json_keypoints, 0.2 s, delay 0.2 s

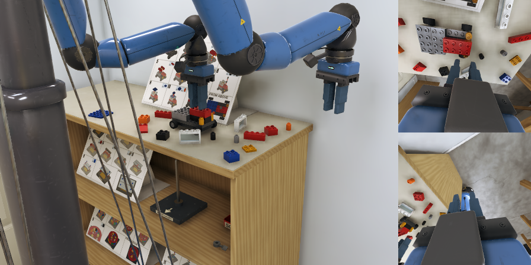R 534 -338 132, 0 0 -100, -26 -97 0, 24. L 419 36 100, 1 0 -100, -3 -100 0, 24. Base. Camera -445 -738 458, 69 62 -36, 66 -75 -3
{"right": {"points": [533.9, -337.7, 251.6, 539.5, -316.3, 131.6, 528.0, -359.1, 131.6]}, "left": {"points": [418.6, 36.4, 220.3, 418.7, 14.1, 100.3, 419.9, 58.3, 100.3]}, "base": [0.0, 0.0, 0.000]}

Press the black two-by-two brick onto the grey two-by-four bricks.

{"right": {"points": [533.8, -337.6, 251.7, 539.4, -316.2, 131.7, 527.9, -359.0, 131.7]}, "left": {"points": [378.2, 66.8, 233.6, 361.1, 37.4, 113.7, 395.3, 95.3, 113.5]}, "base": [0.1, -0.2, 0.000]}
